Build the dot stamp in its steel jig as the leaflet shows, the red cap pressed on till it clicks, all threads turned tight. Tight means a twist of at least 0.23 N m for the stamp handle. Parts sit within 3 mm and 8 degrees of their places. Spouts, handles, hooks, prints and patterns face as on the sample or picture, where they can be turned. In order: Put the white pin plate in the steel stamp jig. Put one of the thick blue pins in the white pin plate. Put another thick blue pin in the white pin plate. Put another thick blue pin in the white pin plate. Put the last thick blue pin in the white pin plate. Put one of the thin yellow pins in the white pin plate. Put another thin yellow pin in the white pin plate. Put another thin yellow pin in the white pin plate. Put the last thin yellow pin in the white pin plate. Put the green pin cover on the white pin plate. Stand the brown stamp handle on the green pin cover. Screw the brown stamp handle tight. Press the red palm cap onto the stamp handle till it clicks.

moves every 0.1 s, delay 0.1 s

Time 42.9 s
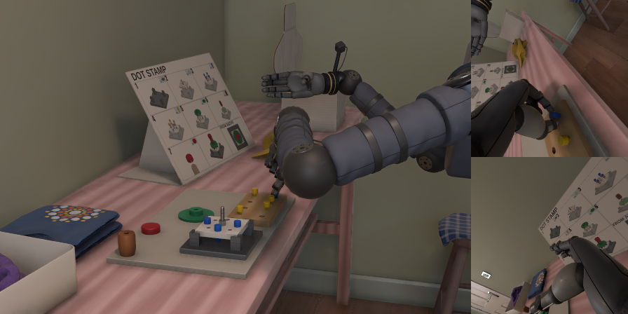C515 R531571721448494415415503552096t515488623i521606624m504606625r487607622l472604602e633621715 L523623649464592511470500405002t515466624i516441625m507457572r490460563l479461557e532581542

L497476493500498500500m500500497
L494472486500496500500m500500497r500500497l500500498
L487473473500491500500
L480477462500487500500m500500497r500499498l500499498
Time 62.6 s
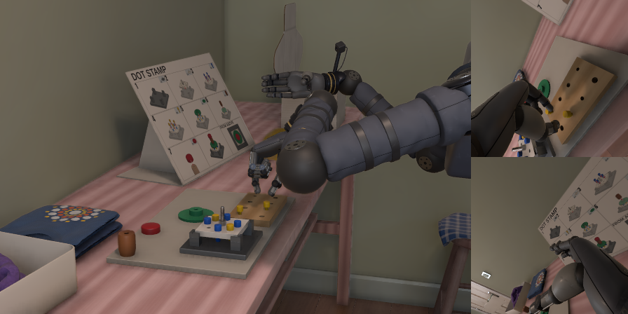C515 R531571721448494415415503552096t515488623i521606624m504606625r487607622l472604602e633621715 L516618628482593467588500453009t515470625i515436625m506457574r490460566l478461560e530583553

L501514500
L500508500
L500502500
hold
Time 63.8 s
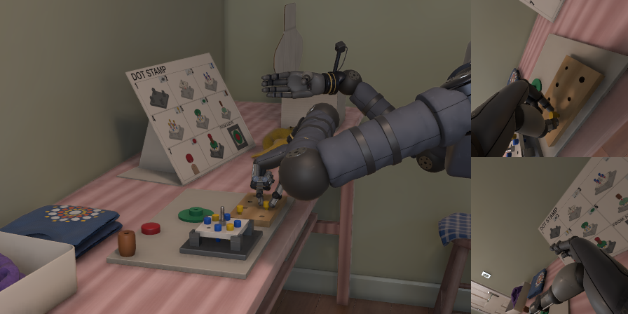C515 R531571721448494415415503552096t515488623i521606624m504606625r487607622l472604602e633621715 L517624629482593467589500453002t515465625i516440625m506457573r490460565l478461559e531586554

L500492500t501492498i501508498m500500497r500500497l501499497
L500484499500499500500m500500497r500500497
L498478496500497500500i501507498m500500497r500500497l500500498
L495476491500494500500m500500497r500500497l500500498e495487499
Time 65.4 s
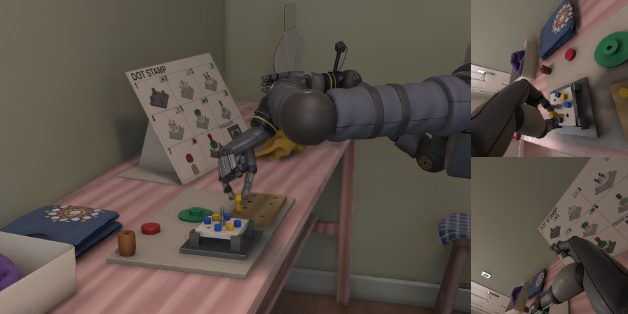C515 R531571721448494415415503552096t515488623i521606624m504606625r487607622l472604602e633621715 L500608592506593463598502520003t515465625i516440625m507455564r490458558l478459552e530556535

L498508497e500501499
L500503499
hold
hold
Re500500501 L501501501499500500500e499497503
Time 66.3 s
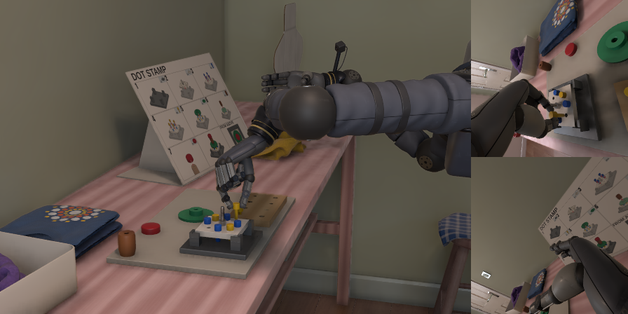C515 R531571721447494415415503552096t515488623i521606624m504606625r487607622l472604602e634621715 L500612591507592461598502522003t515465625i516440625m507455564r490458558l478459552e530553536

L500505500
hold
hold
hold
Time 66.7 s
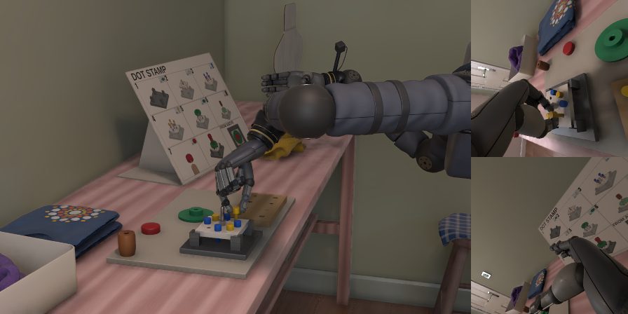C515 R531571721448494415415503552096t515488623i521606624m504606625r487607622l472604602e633621715 L500614591507592461598502521003t515465625i516440625m507455564r490458558l478459552e530554536

L500506500t501496499i501503499
L500512500t500499500i500501500
L500512500t500502500i500499500
L500509500t500503500i500498500
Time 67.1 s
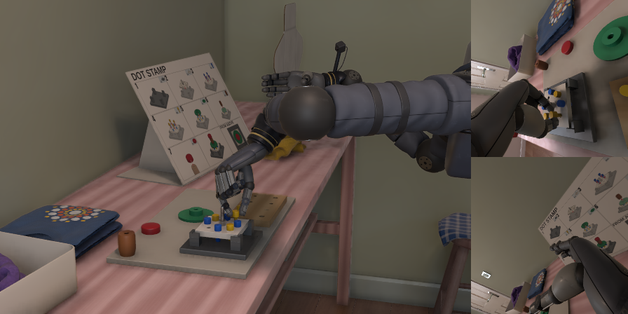C515 R531571721448494415415503552096t515488623i521606624m504606625r487607622l472604602e633621715 L500617591507592461598502522003t515465625i516439625m507455564r490458558l478459552e529555537

Lt500504500i500497500
L501501500
Li500499500
Lt501503500
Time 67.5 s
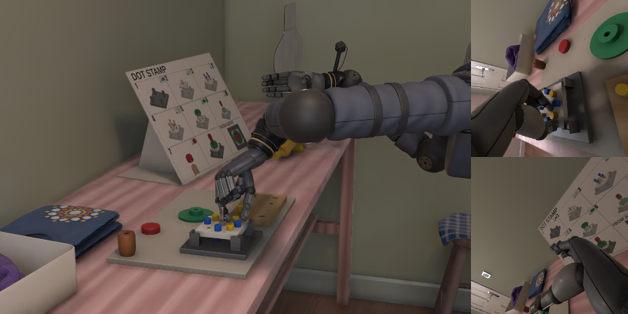C515 R531571721448494415415503552096t515488623i521606624m504606625r487607622l472604602e633621715 L500619591507592461598502521008t514468624i516436626m507455564r490458558l478459552e529556537

L500500500
L500491500t501503500
L501483501i499500500
L501482509m500500502r500500502l500501501
L502488519m500499504l500500503e494486520
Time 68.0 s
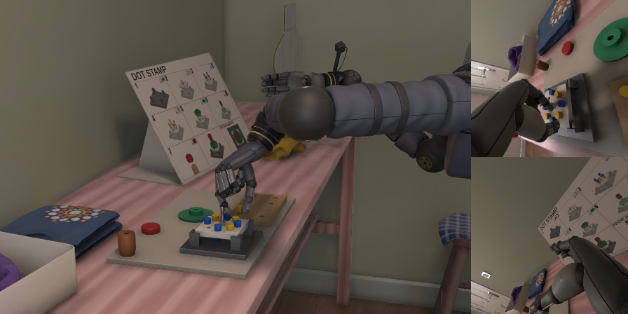C515 R531571721448494415415503552096t515488623i521606624m504606625r487607622l472604602e633621715 L500614591506592461598502521010t515471624i515436626m507455564r490458558l478459552e529555536

L502494534501500499500t500499500m500501507r500501506l501502505e491479536
L502500546m500500504l500501503e491476549
L503507550r500501505e493485554
L503511548501500500500m499500502r500500502l500500502e496498550
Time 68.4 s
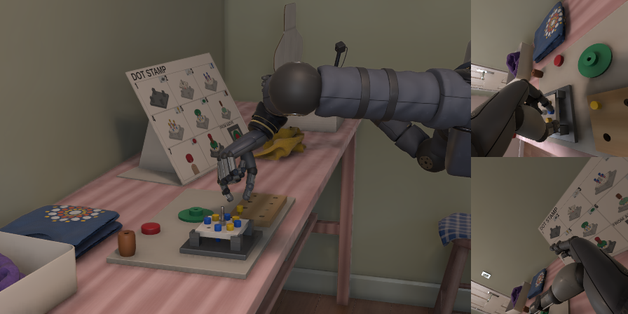C515 R531571721447494415415503552096t515488623i521606624m504606625r487607622l472604602e634621715 L501613608507592461598501521010t515470624i515436626m507456570r490459564l478460556e526547551

L502517535r500500502e498508536
L501521521e499513523
L500520509501500500500m500500502l501500501e499512510
L500516502l501500501e500509504
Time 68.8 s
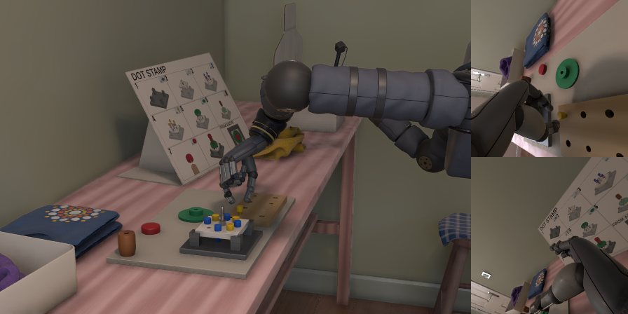C515 R531571721448495415415503552096t515488623i521606624m504606625r487607622l472604602e633621715 L501622621508592462598501522009t515470624i515436626m506456572r490460566l478461558e525550568

Re499502501 L500509500m500500502
hold
hold
hold
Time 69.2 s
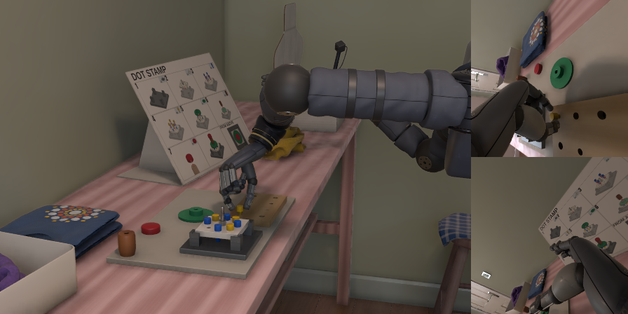C515 R531571721448494415415503552096t515488623i521606624m504606625r487607622l472604602e633621715 L501624622508592463598501522009t515470624i515436626m506456574r490460566l479461559e525551569

Lt500496500i501505500
Lt500495500i501506500
Li501506500
Lt500499500i500503500
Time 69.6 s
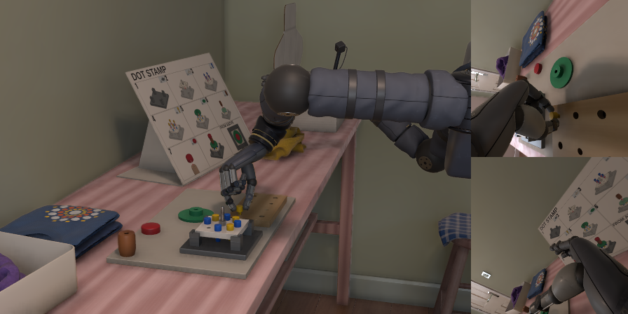C515 R531571721448494415415503552096t515488623i521606624m504606625r487607622l472604602e633621715 L501624621508592463598501522004t515467625i516440626m506456574r490460566l479461559e525551569

Lt500496498i500505498m500500499r500500499
Lt501493498i501508497m500500497r500500497l500500497
L500499500
L500493500t500491498m500500497r500500497
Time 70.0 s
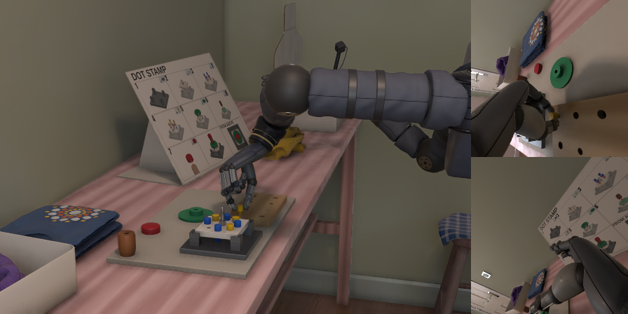C515 R531571721448494415415503552096t515488623i521606624m504606625r487607622l472604602e633621715 L501624621508592463598501522003t515467624i516442625m506456572r490460564l479460557e525551569

L500485499500499500500m500500497r500500497l501499498
L499478495500497500500t500492498m500500497l501499498
L497474490500495500500t501493498m500500497r500500497l500499498
L492474482500490500500e502480490
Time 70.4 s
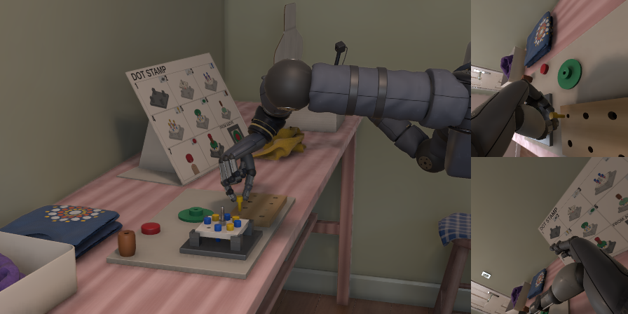C515 R531571721448494415415503552096t515488623i521606624m504606625r487607622l472604602e633621715 L501616620509592463597501525003t515466624i516442625m506456569r490460561l479460555e525548567

L488477473500485500500m500500497r500499497l500499498e504472489
L486480468500483500500e505474486
L485484466499483500500e504485483
L484487464499483501500e503494480
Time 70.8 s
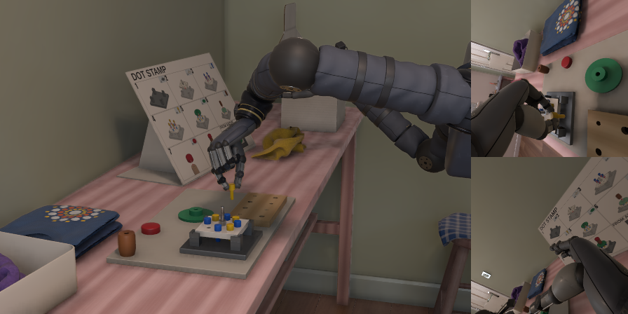C515 R532571721448494415415503552096t515488623i521606624m504606625r487607622l472604602e633621715 L495606606517592466588501548003t515467624i516442625m506456566r490459558l478458552e527537560

L484490463499483501500t501492498m500500499r500499499e502499480
L484494462499483500500e502501480
L484499463500483500500e502503482
L486506468499485501500
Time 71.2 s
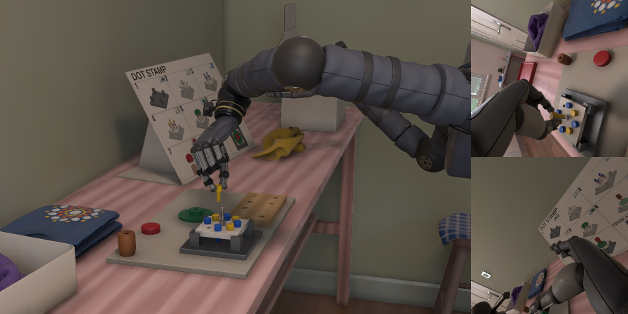C515 R531571721448495415415503552096t515488623i521606624m504606625r487607622l472604602e633621715 L489603592524592470574502567003t515466624i516442625m506456565r490458557l478458552e528537553

L489513474499488501500
L493517485500492500500
L497517493500496500500
L499510499
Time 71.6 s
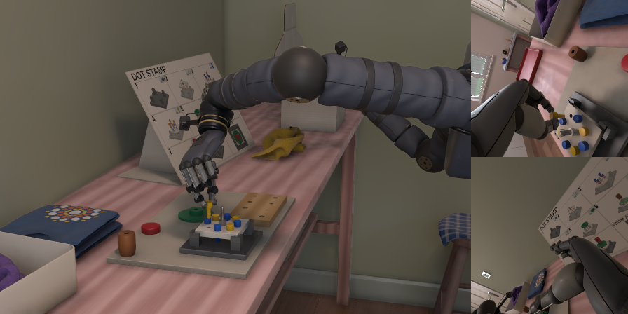C515 R531571721448495415415503552096t515488623i521606624m504606625r487607622l472604602e633621715 L485609583528592475563502578003t515466624i516442625m506456565r490458557l478458552e528541548

hold
hold
L501500500
hold
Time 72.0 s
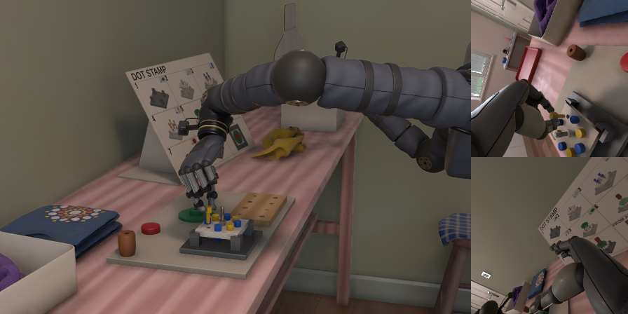C515 R531571721448494415415503552096t515488623i521606624m504606625r487607622l472604602e633621715 L485611583528592474563503578003t515466624i516442625m506456565r490458557l478458552e527542549

L500502500500499499500
L500503501
L500504501499500499500
L500505500
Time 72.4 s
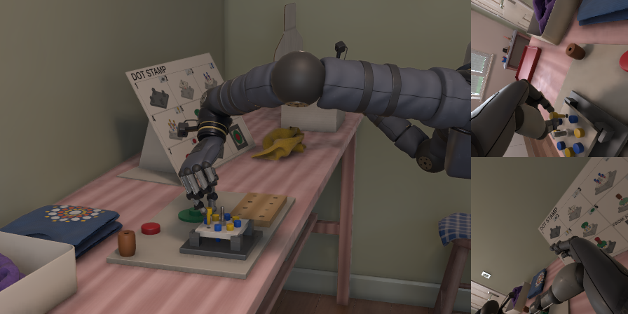C515 R531571721448494415415503552096t515488623i521606624m504606625r487607622l472604602e633621715 L485612583529592474562502578003t515466624i516442625m506456565r490458557l478458552e527543550

L500506499
L500505500
L500503500
hold
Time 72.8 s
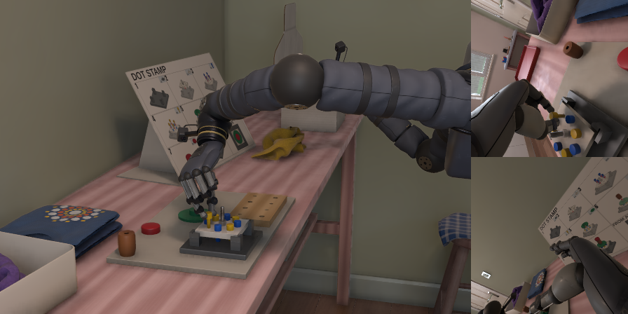C515 R531571721448494415415503552096t515488623i521606624m504606625r487607622l472604602e633621715 L485614583530592474562503578003t515466624i516442625m506456565r490458557l478458552e527544550

hold
L500505500t501494499i501505499
L500509500t500498500i500502500
L500509500t500501500i500499500
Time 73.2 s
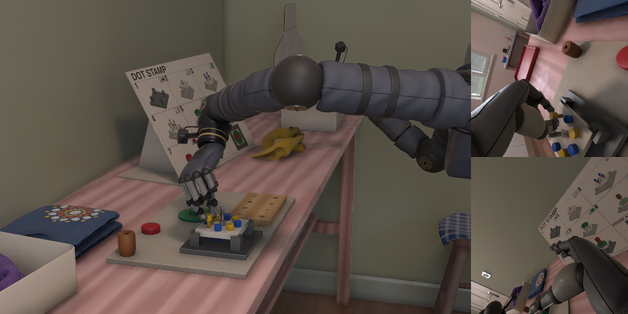C515 R531571721448494415415503552096t515488623i521606624m504606625r487607622l472604602e633621715 L485616583530592474562502578004t515466625i516441626m506456565r490458557l478458552e526545550

L500507500t500502500i500498500
L501504500t500503499i500497499
Lt500503500
Lt500502500i499497500m500500502r500501502l500501501
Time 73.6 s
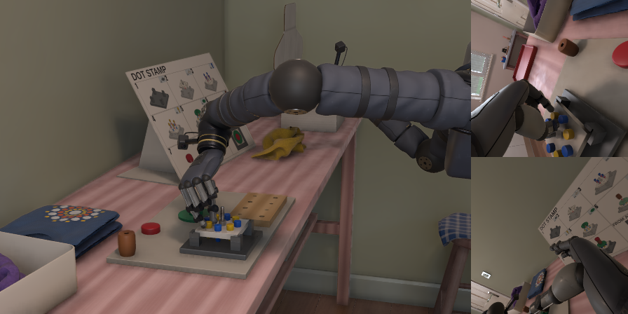C515 R531571721448494415415503552096t515488623i521606624m504606625r487607622l472604602e633621715 L486618583530592474562503578008t515470624i516438625m506456565r490458557l478458552e526546551

Lm500502504r500501504
L500498500m500502504l501503503
L500491500m500501504l501502503e501492500
L500484501r500500502l501502503
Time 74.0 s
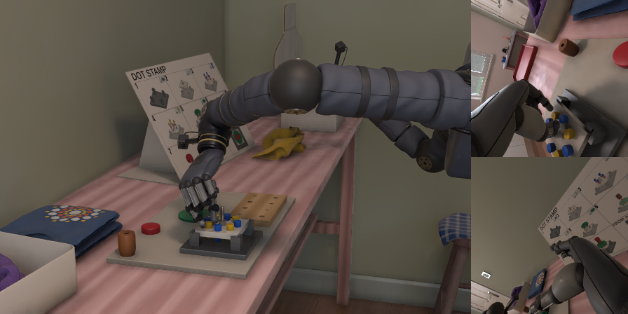C515 R531571721448495415415503552096t515488623i521606624m504606625r487607622l472604602e633621715 L485617583530592474562503578009t515470624i515436626m506458569r490459561l479461555e526545551

L499483506500504500500m500500502r500500502l500500502
L498485513500508500500m500500502r500500502l500500502
L498490518499512500500m500500502r500500502
L497494520499515499500m500500502r500500502l500500502
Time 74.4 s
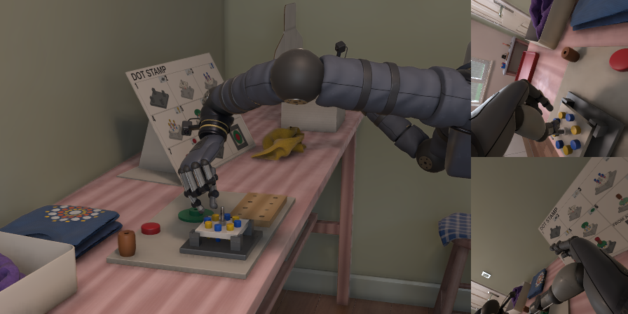C515 R531571721448494415415503552096t515488623i521606624m504606625r487607622l472604602e633621715 L485611586527592471568503573009t515470624i515436626m507458571r490459563l479462557e527542551

L497497521499517499500m500499502r500500502
L497498522499518500500
L498499522500518500500r500501501l500499501
L498500522500517499500e500495510
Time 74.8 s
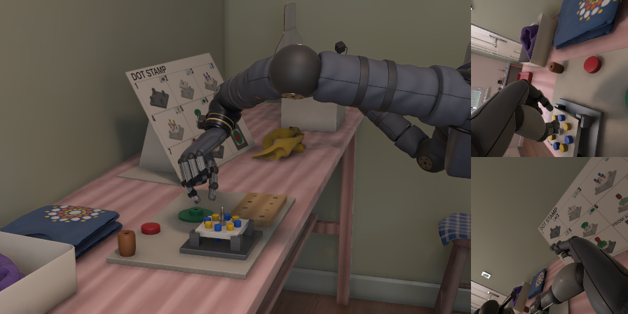C515 R531571721448494415415503552096t515488623i521606624m504606625r487607622l472604602e633621715 L483609597518591463587503550009t515470624i515436626m507457574r490459566l479461559e526540557

L497501522499517499500
L497502522499518500500
L498502521500518500500
L498503521500517499500
